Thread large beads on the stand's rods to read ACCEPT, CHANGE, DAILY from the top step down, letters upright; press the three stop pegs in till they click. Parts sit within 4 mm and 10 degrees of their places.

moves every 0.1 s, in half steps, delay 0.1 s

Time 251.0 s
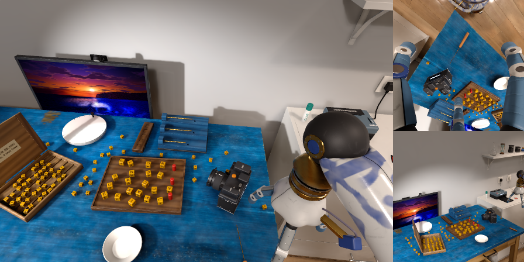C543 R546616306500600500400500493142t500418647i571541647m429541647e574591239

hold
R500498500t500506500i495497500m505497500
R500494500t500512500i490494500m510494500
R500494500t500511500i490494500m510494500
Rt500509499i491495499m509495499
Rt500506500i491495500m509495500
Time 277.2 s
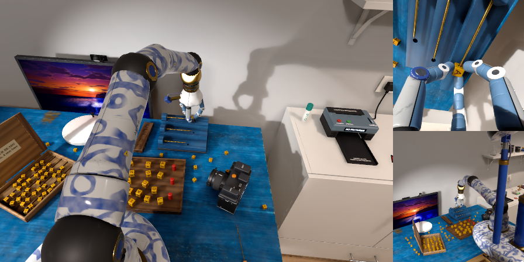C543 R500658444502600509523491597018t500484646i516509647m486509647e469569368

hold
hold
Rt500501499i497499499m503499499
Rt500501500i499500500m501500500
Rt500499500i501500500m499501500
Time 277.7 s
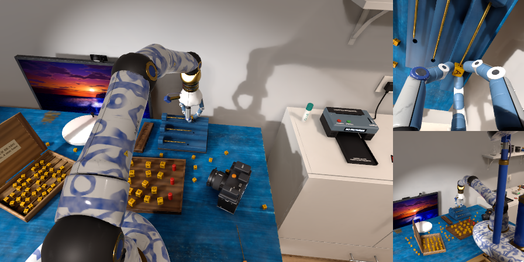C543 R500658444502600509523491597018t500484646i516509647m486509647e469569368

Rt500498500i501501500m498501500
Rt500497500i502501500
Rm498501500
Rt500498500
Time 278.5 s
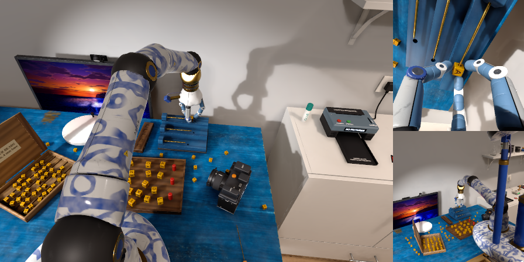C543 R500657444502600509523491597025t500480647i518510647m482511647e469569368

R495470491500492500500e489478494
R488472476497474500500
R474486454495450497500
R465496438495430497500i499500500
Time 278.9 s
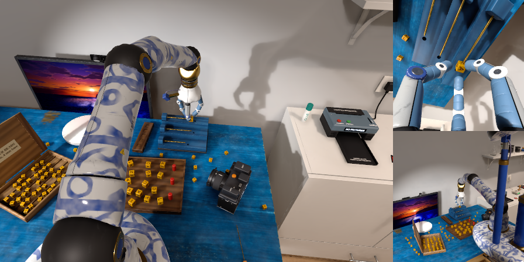C543 R498652440502600508509492599026t500480647i518510647m482511647e467563366

R460498426493418498500
R459498422493414498500
R459498422493412498500
R456498422493412498500
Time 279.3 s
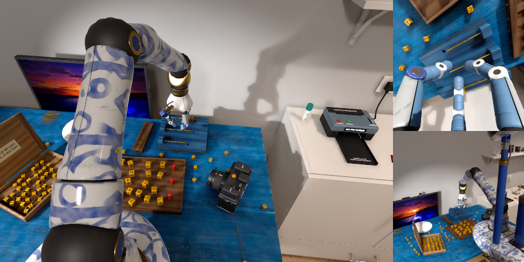C543 R489652424500600505449496586025t500480647i518510647m482511647e464548358

R456498422493412501500
R458498423494412502500e501458462
R459500422494412502500
R458508420494412502500
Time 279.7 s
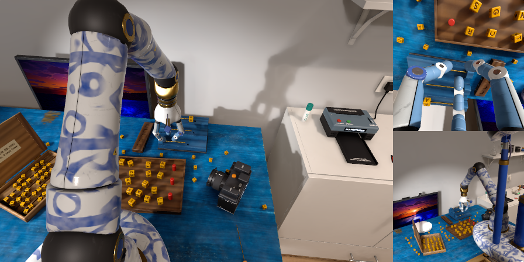C543 R479652406499600501406499534025t500480647i518510647m482511647e464537349

R459520422494414505500
R458536423495414507500
R458552423497412505500
R459556425497416505500
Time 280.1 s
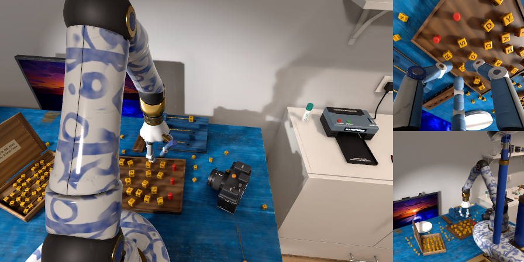C543 R470658389497600496405496468025t500480647i518510647m482511647e467531342

R461546430497424508500
R470530447498440507500
R484514466498464504500
R493504485498484501500
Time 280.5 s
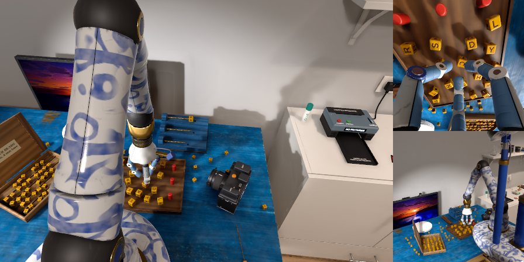C543 R462667375496600493434492425025t500480647i518510647m482511647e469533343

hold
hold
R500504497500498500500
R500510497
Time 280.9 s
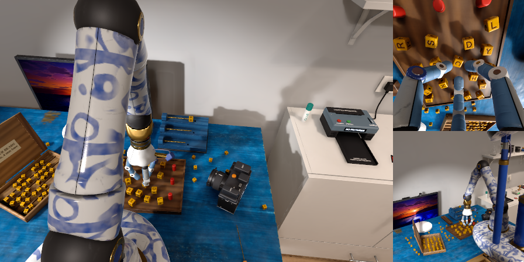C543 R462668374496600492437492423025t500480647i518510647m482511647e469533343

R500522497500498500500
R502530499
R500524500
R500514500
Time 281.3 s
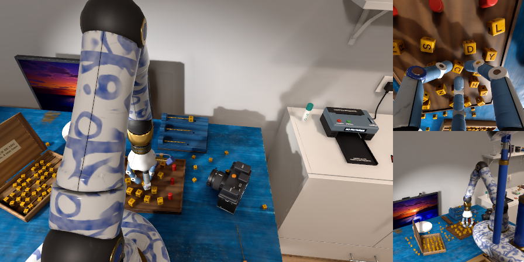C543 R462673374496600492439491422025t500480647i518510647m482511647e470536347

hold
R500500500501500502500
hold
hold
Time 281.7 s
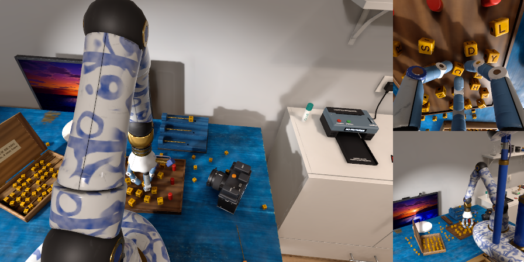C543 R462674374496600493439491422025t500480647i518510647m482511647e470537348

R500500500t500503500i497498500m503498500
Rt500505500i495497500m505497500
Rt500505500i495497500
Rt500501500i498499499m501499499
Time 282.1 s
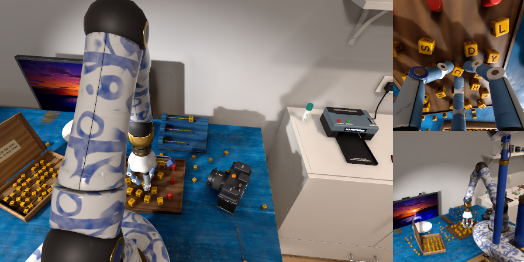C543 R462674374495600493439491422020t500482647i515509648m484509647e470537348

Rt500503498i494497497m505497497
Ri494496496m506496496
Rt500504498m506497497
R500492500i495497497
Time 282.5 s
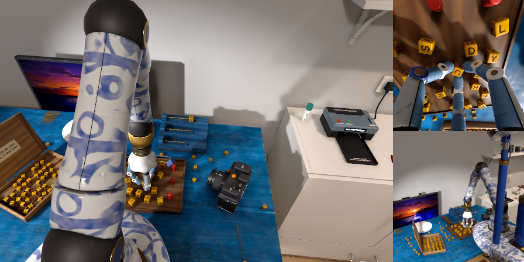C543 R462674374495600493439491422019t500482646i515508647m485508646e470537348

R500480500m505498498
R501454502500502500500e492470470
R505430506499506498500
R515418521500524497500
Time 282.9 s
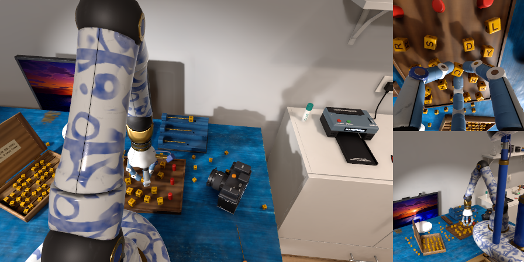C543 R462667374496600493438492422019t500483646i515508647m485508646e469533344

R527420537500542497500
R539444554499560496500
R547470567500576494500
R550488573500582494500
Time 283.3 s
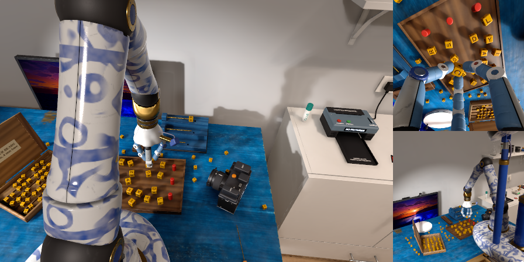C543 R469652383496600495413494450019t500483646i515508647m485508646e469526336

R550496573502582493500
R550502573503582495500
R550502570505582496500
R550500570505580496500
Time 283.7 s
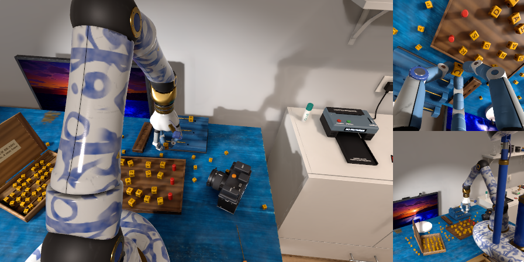C543 R480651400497600498401497512019t500483646i515508647m485508646e468532343

R550500570503580497500
R549502572504582499500
R550502573504582499500e496546541
R550500570504582499500e496552541
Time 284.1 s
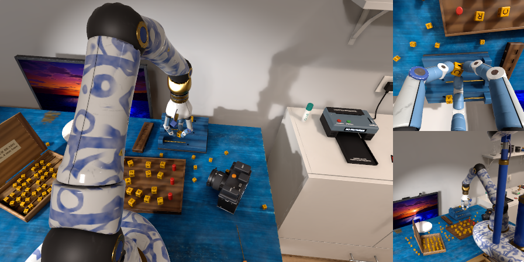C543 R491651416498600502426498568019t500483646i515508647m485508646e469540352

R550500570506582500500
R550502570507582502500
R550502570507580502500
R545502564506574500500
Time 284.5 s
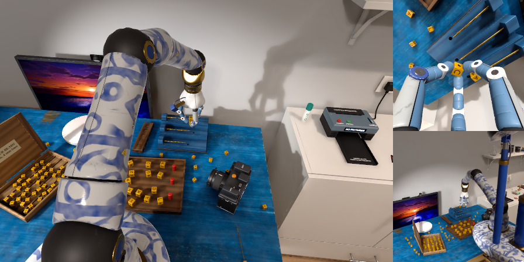C543 R502651432499600505481495598019t500483646i515508647m485508646e470553361

R540504555506564500500
R528502536504542502500
R513500518504520502500
R505500506503508500500
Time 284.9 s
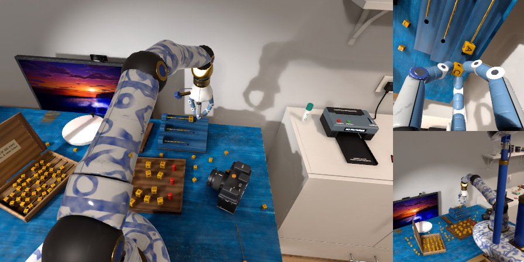C543 R509652442501600508521492598019t500483646i515508647m485508646e474567367

hold
hold
hold
R498504501
R500510503499498498500
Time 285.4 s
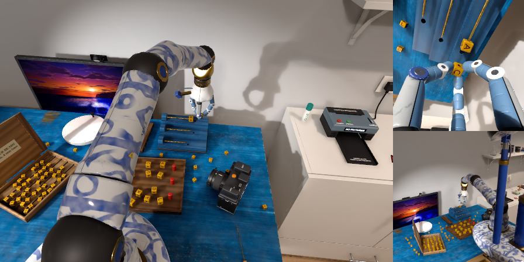C543 R510652442501600509523491597019t500483646i515508647m485508646e475568367

R501520504499494498500
R500528503497494497500
R500524503
R498516501499498498500
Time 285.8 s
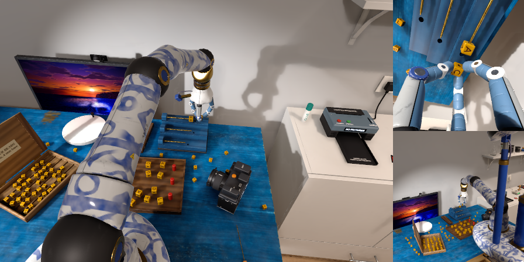C543 R510656443502600507520492598019t500483646i515508647m485508646e475571368

R493508501
R487500500
R483498502
R480500501
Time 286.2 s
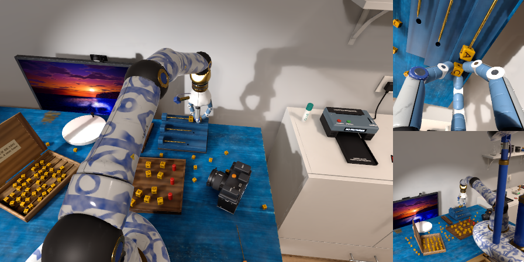C543 R508658443503600507519493598019t500483646i515508646m485508646e474573368

R477500501
R477498501
R480500501
R480500501
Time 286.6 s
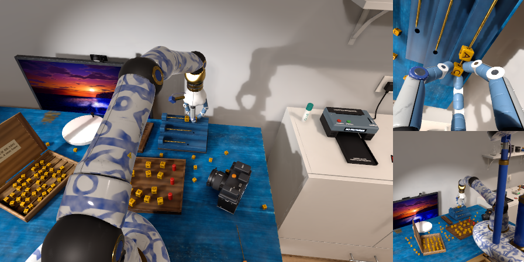C543 R504658444503600507519493598019t500483646i515508646m485508646e471571368

R484500503
R491500502
R497500500t500504498i495498498m505499498
hold
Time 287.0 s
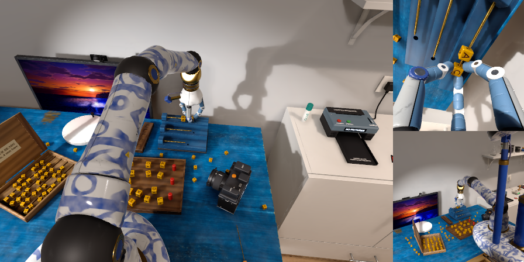C543 R500658444503600507519493598019t500483646i515508646m485508646e470571369

hold
hold
Rt500502499i497499499m502499499
Rt500499500i500499500m500499500
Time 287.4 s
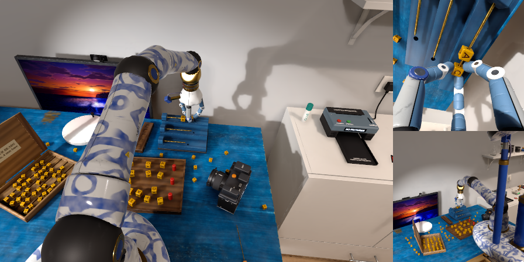C543 R500658444503600507519493598018t500483646i515509647m485509646e469571369

Ri501500500m499500500
Rt500498500i502501500m499501500
Rm499501500
Rm499501500
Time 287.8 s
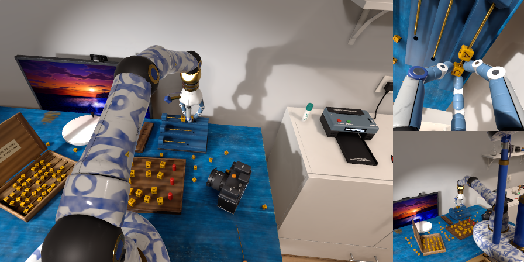C543 R500658444503600507519493598021t500482646i517509647m484509647e469571369

R500494500i501501500
R500488500t500499500m499501500
R499480498
R495472494500498500500m499500500
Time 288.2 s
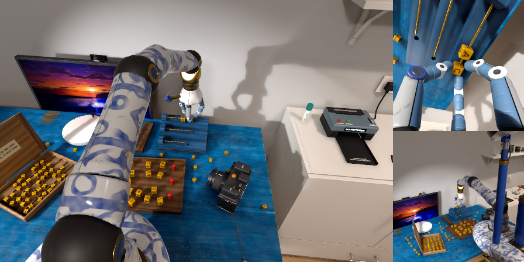C543 R500657444503600507519493598024t500481646i518510647m483510647e469570368

R483476477499494498500
R465488456497490497500
R447496435497486497500e445430470
R434500417495484497500e438426461
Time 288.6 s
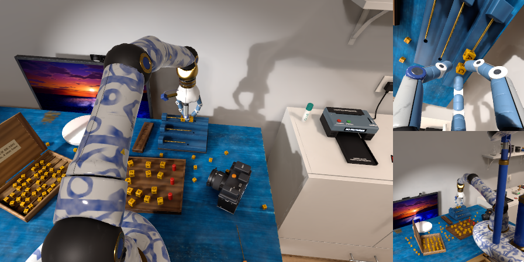C543 R496653439503600506514493599025t500480646i518510647m482510647e465561365

R429508408493482495500
R428522407493482495500
R428538407492482497500
R426552405492480497500
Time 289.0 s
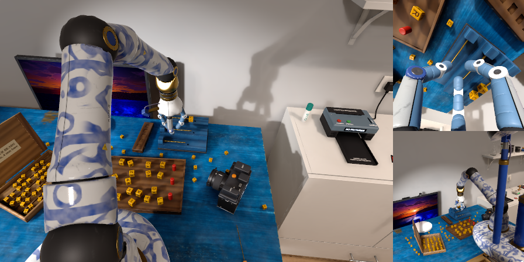C543 R481655420506600504501496600025t500480646i518510647m482510647e452546356

R429552411495482497500
R437542420495484497500
R452526438493488498500
R472512464494492500500
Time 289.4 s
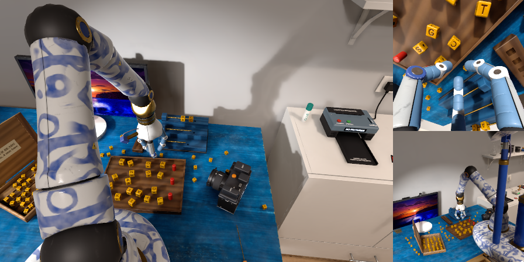C543 R466666400508600501487500599025t500480646i518510647m482510647e444541351

R488502484
hold
R500500500500500500500
hold
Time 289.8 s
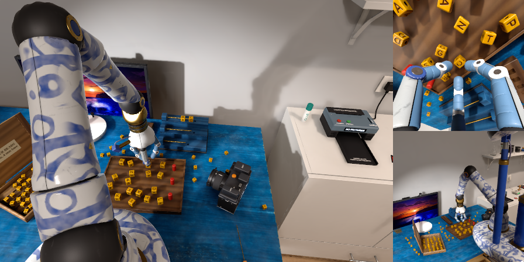C543 R462668395509600500484502599025t500480646i518510647m482510647e442540349

hold
R501504502
R501510502
R500520503500498500500
R500528500
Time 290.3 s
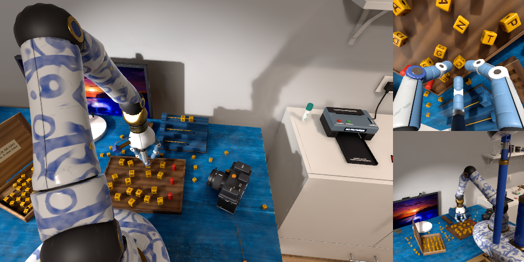C543 R462669396509600499484502599025t500480646i518510647m482510647e442541350

R500524500
R500514500
hold
hold
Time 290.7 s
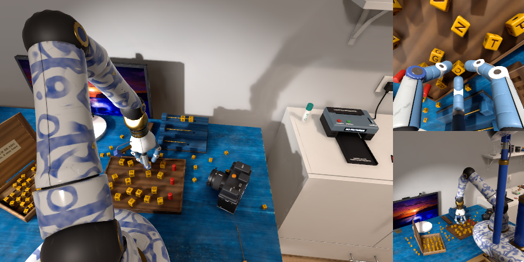C543 R462674396509600499483502598025t500480646i518510647m482510647e442544353

R500500500
hold
Rt500502501i497498500m503499500
Rt500504501i495497500m505497500
hold
Rt500506500i495497500m505497500
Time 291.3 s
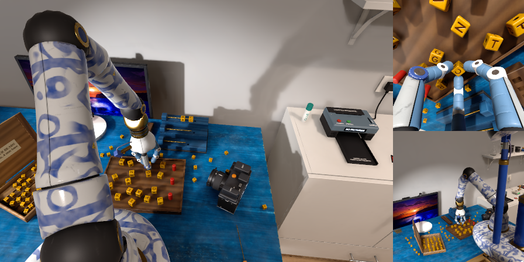C543 R462674396509600500483502598020t500482647i516509647m484509647e442545353

Rt500504498i495498497m504498497
Rt500504497i494497496m506497496
R500498500
R500490500
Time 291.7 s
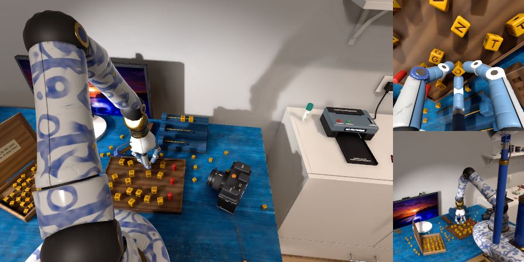C543 R462674396509600499483502598018t500483647i514508647m485509647e442544353

R501476502m505497498
R504448505500496500500e496472474
R512422511500490500500e503460463
R532416531498470501500e529464472
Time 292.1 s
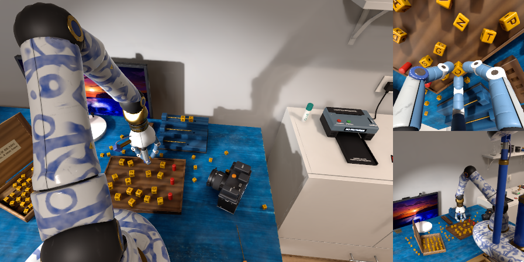C543 R462665396509600500481502598018t500483646i514508646m485509647e442541350

R555426555498448504500e553480494
R575454575498432504500
R585482583500422503500
R587496586501416502500
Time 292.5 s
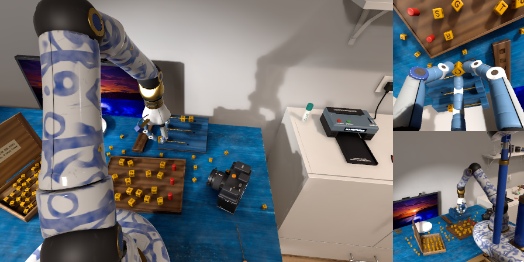C543 R475652409506600502442502581018t500483646i514508646m485509647e452536348

R588500587503416503500
R588500587504416502500
R587502586506416500500
R582502580506422500500
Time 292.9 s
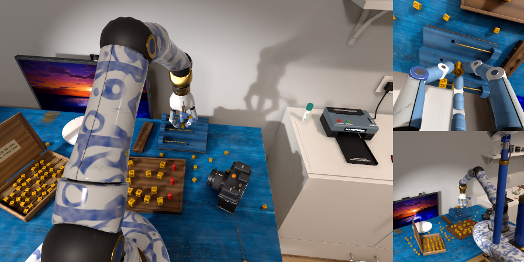C543 R495651429503600505404501529018t500483646i514508646m485509647e471547357

R573502572504432499500
R547502549504454499500
R524502524504476499500
R509500511504490499500
